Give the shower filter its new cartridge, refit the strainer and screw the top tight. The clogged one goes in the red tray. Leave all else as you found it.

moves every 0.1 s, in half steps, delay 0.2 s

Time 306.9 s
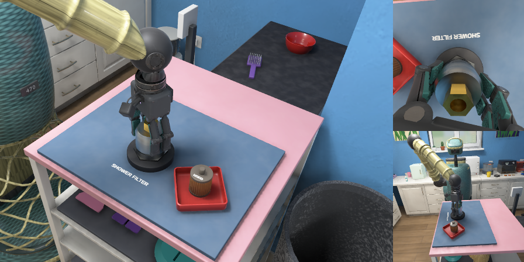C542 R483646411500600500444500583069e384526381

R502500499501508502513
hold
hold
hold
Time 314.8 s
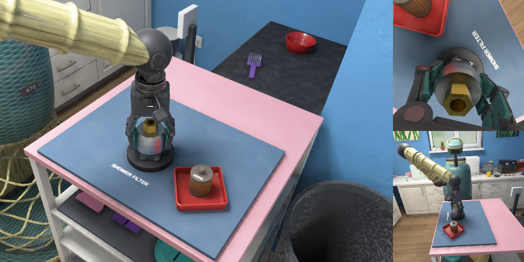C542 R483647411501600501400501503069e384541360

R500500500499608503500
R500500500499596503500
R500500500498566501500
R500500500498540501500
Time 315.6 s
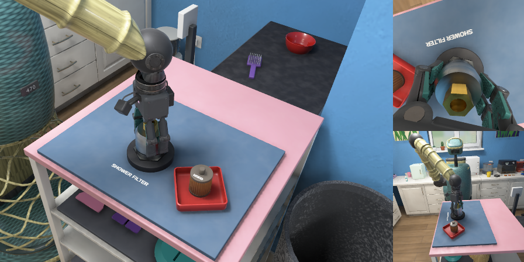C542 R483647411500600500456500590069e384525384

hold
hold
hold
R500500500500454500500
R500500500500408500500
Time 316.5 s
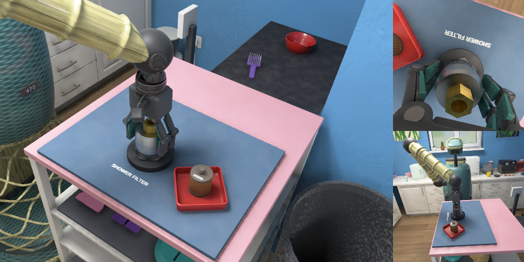C542 R483647411500600500411500545081e384532372

R502502499500392500500
R501500502500392500500
R499500503500392500500
R500500500500392500500
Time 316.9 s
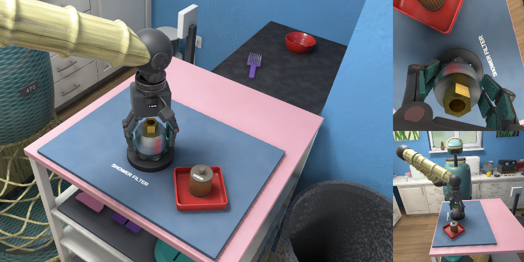C542 R483647411500600500407500464081e385544357

R500500500500392500500
R501500502500392500500
R500502500500392500500
R500502500500394500500
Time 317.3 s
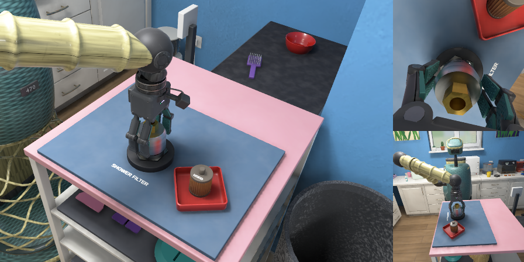C542 R483646411500600500464500407081e386555347

R500500500500392500500
R500500500500392500500
R501500502500394500500
R500500500500396500500
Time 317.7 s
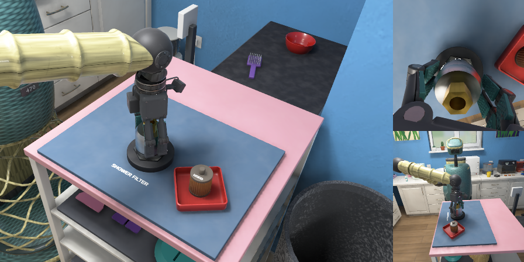C542 R483647411500600500544500410081e388565341

R498500501500396500500e508546479
R499500503500396500500
R501502502500398500500
R501500502500398500500
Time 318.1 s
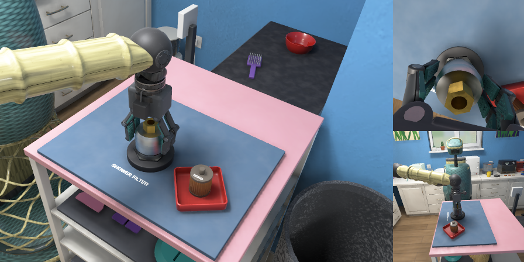C542 R482647411500600500595500469081e389575336

R500500500500398500500
R500500500500396500500
R500502500500396500500e510538489
R501500502498396501500
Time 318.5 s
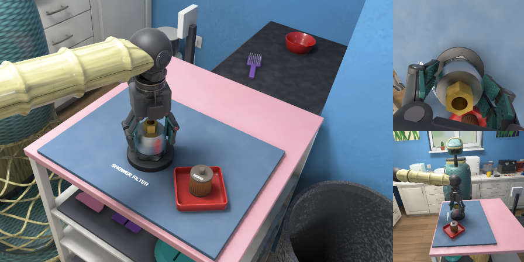C542 R483647411500600500589500546081e391582333

R500500500498398501500
R499500503500398500500
R499500503500396500500
R500502500500396500500e509534492
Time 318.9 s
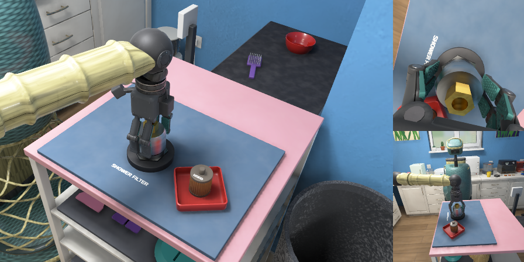C542 R483647411500600500530500595081e393589331

R500500500500408500500
R500500500500436500500
R500500500500462500500
R501500502500482500500
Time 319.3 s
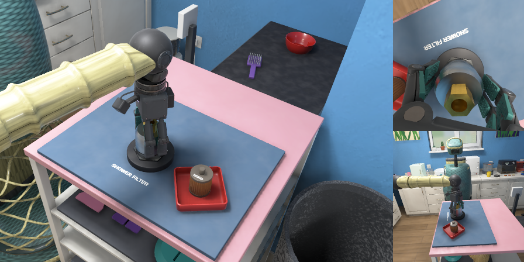C542 R483647411500600500460500592081e394596329

R500500500500494500460
R500500500500498500460
R501500502500498500460
R502500499500500500490
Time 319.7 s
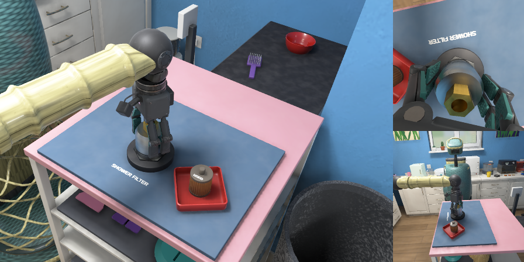C542 R482647411500600500448500586071e395597329

R502500499500500500490
R502500499499500498490
hold
hold
hold
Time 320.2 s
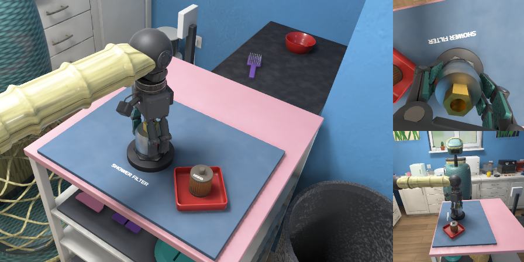C542 R482647412500600500447500585070e394597329

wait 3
R502500499500544500500
R502500499500586500500
R500500500498602501500e493476504
R500500500498606501500
R501500497500606500500
